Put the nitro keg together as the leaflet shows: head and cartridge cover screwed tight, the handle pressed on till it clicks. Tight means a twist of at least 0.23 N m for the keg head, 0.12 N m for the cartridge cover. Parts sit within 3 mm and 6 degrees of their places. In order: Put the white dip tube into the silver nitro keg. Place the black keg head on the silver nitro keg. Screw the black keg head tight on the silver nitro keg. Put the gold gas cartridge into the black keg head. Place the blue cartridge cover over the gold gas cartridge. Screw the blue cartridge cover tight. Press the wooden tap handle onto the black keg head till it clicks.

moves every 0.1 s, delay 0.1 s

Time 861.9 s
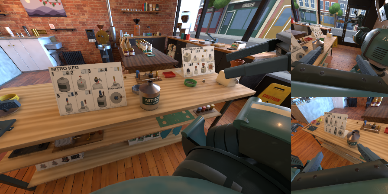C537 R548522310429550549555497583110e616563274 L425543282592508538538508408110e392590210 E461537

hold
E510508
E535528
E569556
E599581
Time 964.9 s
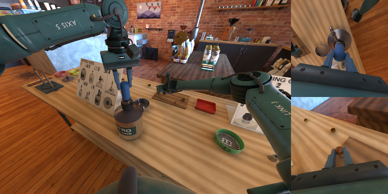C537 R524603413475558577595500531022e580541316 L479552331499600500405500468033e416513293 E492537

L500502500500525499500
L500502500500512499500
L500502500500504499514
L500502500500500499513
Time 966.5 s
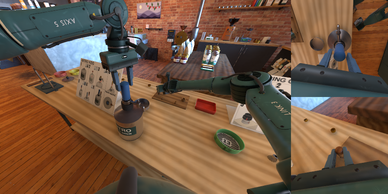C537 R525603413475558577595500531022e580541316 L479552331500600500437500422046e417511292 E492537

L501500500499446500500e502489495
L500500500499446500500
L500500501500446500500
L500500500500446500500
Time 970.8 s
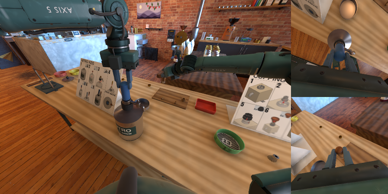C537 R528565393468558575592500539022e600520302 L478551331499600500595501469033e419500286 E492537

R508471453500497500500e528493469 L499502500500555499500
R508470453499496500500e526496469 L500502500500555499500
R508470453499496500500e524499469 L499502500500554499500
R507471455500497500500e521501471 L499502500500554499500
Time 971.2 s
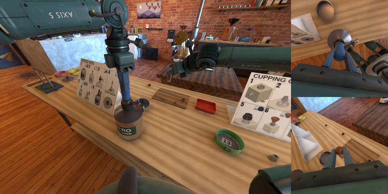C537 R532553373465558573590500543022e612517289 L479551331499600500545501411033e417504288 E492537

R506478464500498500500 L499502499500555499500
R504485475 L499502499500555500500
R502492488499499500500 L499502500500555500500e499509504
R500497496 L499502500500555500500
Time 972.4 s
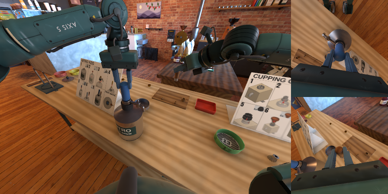C537 R535543357462559571588501547022e619518279 L479552331500600500401500510033e416514293 E492537

L499502500500501500513
hold
R500499500
L501500499500497499500
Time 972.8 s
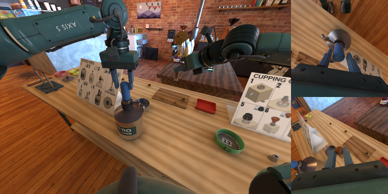C537 R535543357462559571588501547022e620518279 L478552331499600500401499514046e416514293 E492537

L501499499500483500500
L500499500499467500500
L500499500499454500500e501490496
L500499500500448500500
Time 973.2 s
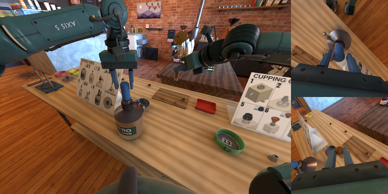C537 R535542357462559571588501547022e620518279 L478552331500600500400500491046e416513293 E492537

L500499500500446500500
L500500500500445500500
L500500501500445500500
L500500500500444500500e502488495
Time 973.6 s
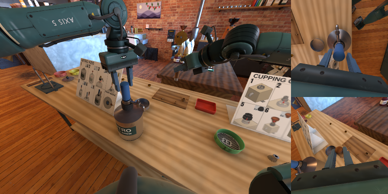C537 R535542357462559571588501547022e620518279 L478552331500600500434500425046e416509291 E492537

L501499500499445500500
L500499500499445500500
L500500500500445500500
L500500500500445500500e503487493
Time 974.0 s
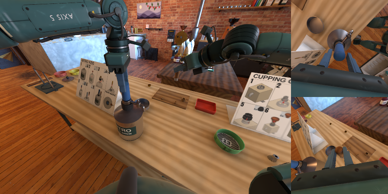C537 R535543357462559571588501547022e620518279 L478552331500600500508500400046e417505289 E492537

L500500500500445500500
L500499500500445500500
L500500500499445500500
L501500500499445500500
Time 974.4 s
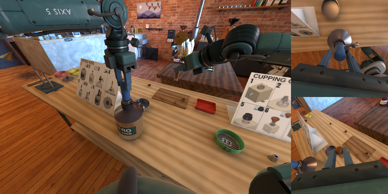C537 R535543357462559571588501547022e620518279 L478552331500600500576500435046e418500286 E492537

L501500500499444500500e507486492
L501499500500445500500
L500499500500445500500
L500500500499445500500
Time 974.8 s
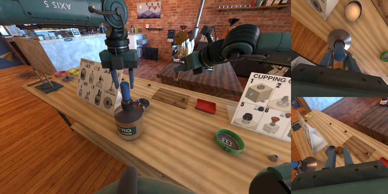C537 R535543357462559571588501547022e620518279 L479552331500600500600500509046e421495283 E492537

L500500500499445500500
L500500500499445501500e511485490
L500499500500445501500
L500499500500447500500
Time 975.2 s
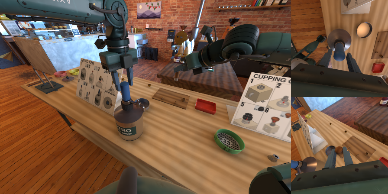C537 R535543357462559571588500547022e620518279 L478552331500600500564500577046e424490279 E492537

L500500500500460500500
L500500500500476500500
L500500500500489500500
hold
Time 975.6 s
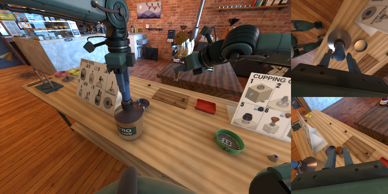C537 R535543357462559571588501547022e620518279 L478552331500600500511500599046e428486276 E492537

hold
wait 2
L500501500
L501502500499500499478
L501502500
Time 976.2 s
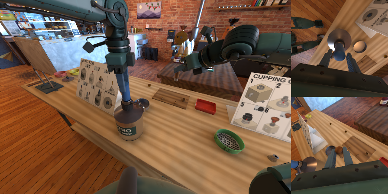C537 R535543357462559571588501547022e620518279 L478552331500600500508500600046e428485276 E492537

L500501500
hold
L500501500500503500500
L500501500500521500500
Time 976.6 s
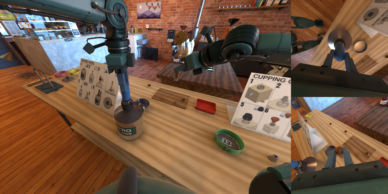C537 R535543357462559571588501547022e620518279 L479552331501600500508500600033e428486277 E492537

L499501500501541500500
L499501500501552500500
L499501500501554500500e491512508
L499501500501555500500
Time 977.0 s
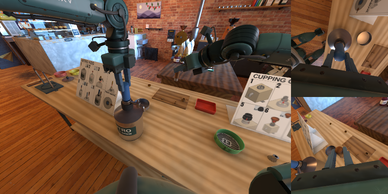C537 R535543357462559571588501547022e620518279 L479552331500600499553501585033e424489279 E492537

L500501500501554499500
L500501501501554499500
L500501501501554499500
L500501501501555499500e492511506
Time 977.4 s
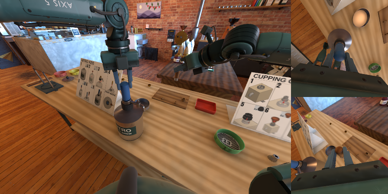C537 R535542357462559571588501547022e620518279 L479552331499600499597501523033e421494283 E492537

L500501501501554498500
L500501500501554498500
L500501500500554498500
L500501500500554499500
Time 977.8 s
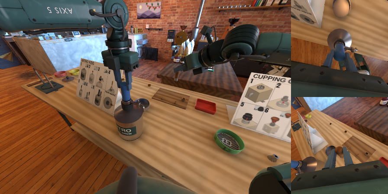C537 R535543357462559571588500547022e620518279 L478552331499600500586501448033e419499286 E492537

L500502500500554499500e496511505
L500502500500554499500
L500502500500554499500
L500502500500554499500
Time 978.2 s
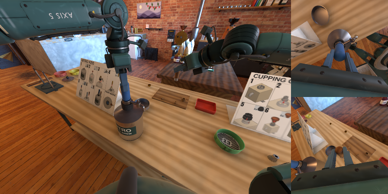C537 R535543357462559571588501547022e620518279 L478552331500600500525500403033e417504288 E492537

L500502500500554499500e498510505
L500502499500555499500
L500502499500555499500
L500502499500554499500
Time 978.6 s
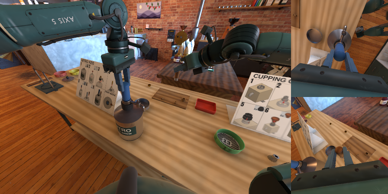C537 R535542357462559571588501547022e620518279 L478552331500600500450500413033e416509290 E492537

L500502499500554499500
L500502499501554499500e498508503
L500502499501552499500
L500502499500539499500
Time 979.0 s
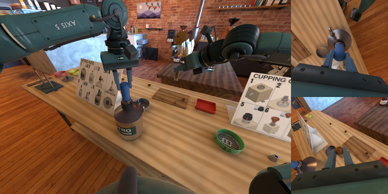C537 R535543357462559571588501547022e619518279 L479552331500600500404500473033e416513292 E492537

L500502499500525499500
L500502499500512500500
L499502499500504500514
L499502499500500499513
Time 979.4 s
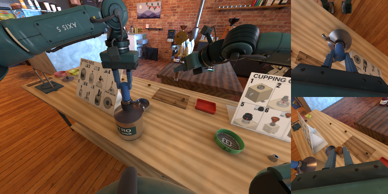C537 R535543357462559571588501547022e619518279 L479552331500600500401500514033e416515293 E492537

L499501499500500499500
L500500500
L501500500500497500500
L501499500500483500500
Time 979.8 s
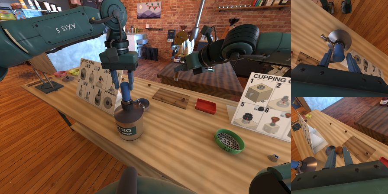C537 R535543357462559571588501547022e620518279 L478553331501600500401501515046e416515293 E492537

L500498500499467501500
L500498500499455501500e501490496
L500499500500450500500
L500500500500448500500
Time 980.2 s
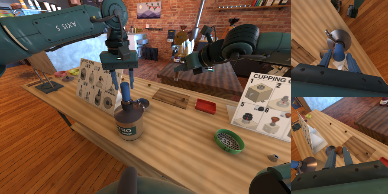C537 R535543357462559571588501547022e620518279 L479552331500600499403500474046e416513292 E492537

L500500500499447500500
L501500500499446500500e501489495
L500500500500447501500
L500500500500447501500
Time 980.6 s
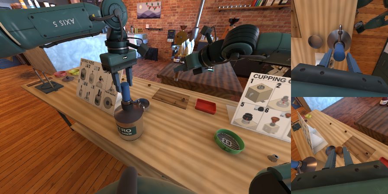C537 R535543357462559571588501547022e620518279 L479552331500600499447500415046e416509291 E492537

L500500500500447500500
L500499500500446500500
L500499500499446500500e503488493
L501499500499447500500
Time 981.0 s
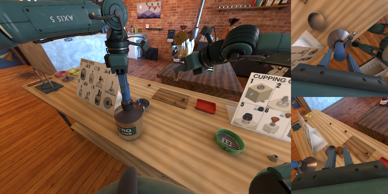C537 R535543357462559571588501547022e620518279 L478552331500600500521500402046e417505289 E492537

L500500500500447500500
L500500500500447500500
L500500500499447500500
L501500500499447500500e506486493
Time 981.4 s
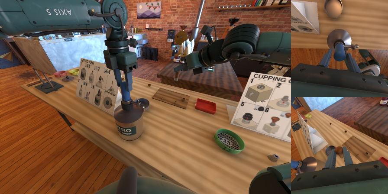C537 R535542357462559571588501547022e620518279 L478552331500600500583500444046e418500286 E492537

L500500500499447501500
L500499500500447501500
L500500500500447500500
L500500500499447500500
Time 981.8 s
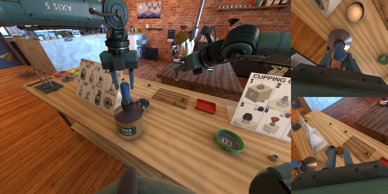C537 R535543357462559571588500547022e620518279 L479552331500600500599500517046e421495283 E492537

L500500500499447500500e510487491
L500499500499447500500
L501499500500449500500
L501500500500461500500
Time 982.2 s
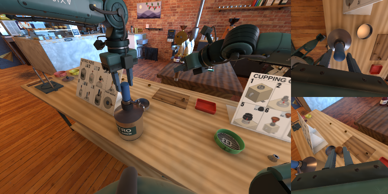C537 R535543357462559571588501547022e620518279 L478552331501600500560500580046e424490279 E492537

L500500500499476501500
L499500500499489500500
L500500500
hold
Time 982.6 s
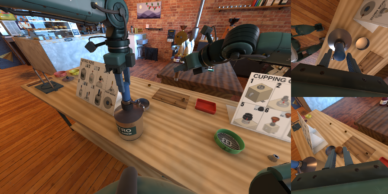C537 R535542357462559571588501547022e620518279 L479552331500600499523501597046e426487278 E492537

hold
hold
L500501500501500501500
L499502500501500501478
hold
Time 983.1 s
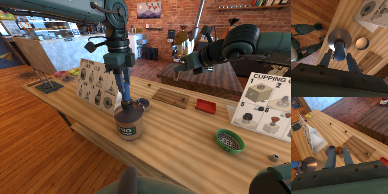C537 R535542357462559571588501547022e620518279 L479552331500600500523500597046e426487277 E492537

hold
L500500500
hold
hold
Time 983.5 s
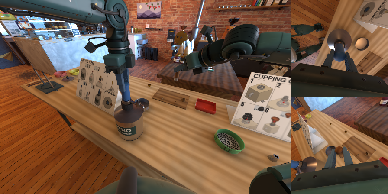C537 R535543357462559571588501547022e620518279 L478552331500600500523500597033e426487277 E492537

L500500500500522500500
L500500500500544500500
L500501500500555500500
L500501500501556500500e491511508
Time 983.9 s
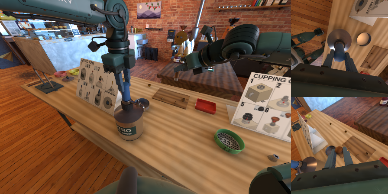C537 R535542357462559571588501547022e620518279 L478552331500600500551500586033e425489279 E492537

L500501500501556500500
L500501500501556500500
L499501500501556500500
L499501500501556500500
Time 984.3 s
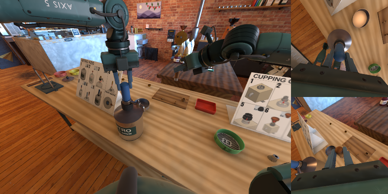C537 R535543357462559571588501547022e620518279 L479553331500600500597500523033e421495283 E492537

L499502500501556500500e494512507
L499502500500556500500
L499502500500556500500
L499502500500556500500
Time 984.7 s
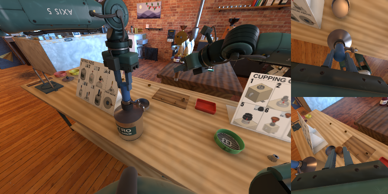C537 R535543357462559571588501547022e620518279 L479553331499600500584501446033e418500286 E492537

L499502500500556500500e496511505
L499502500500556500500
L499503500501556500500
L499503500500556499500
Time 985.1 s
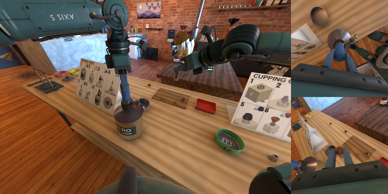C537 R535543357462559571588501547022e619518279 L479552331499600500520500402033e417505289 E492537

L499503500500556500500e497510504
L499503500500556500500
L499503500500556500500
L499503500500556500500
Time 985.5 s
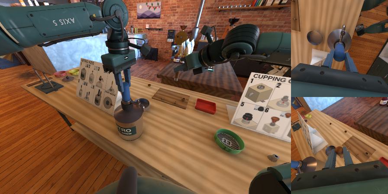C537 R535542357462559571588501547022e619518279 L479553331499600500444500417033e416509291 E492537

L499504500500556500500e497509503
L499504500500553500500
L499504500500541500500
L499504500500527499500
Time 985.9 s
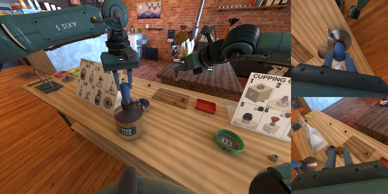C537 R535543357462558571588501547022e619518279 L479553331499600500402499481033e416513293 E492537

L499504500500519500500
L499504499500516500500
L499504499500515500500
L498503499500515500500
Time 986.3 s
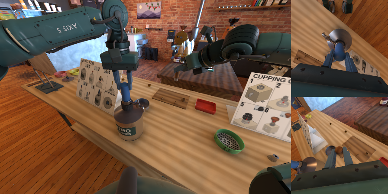C537 R535543357462559571588501547022e619518279 L479553331500600501401500512033e416515293 E492537

L498503500500515500500
L499503501500514500500
L499503501500509500500
L500503501500505500500
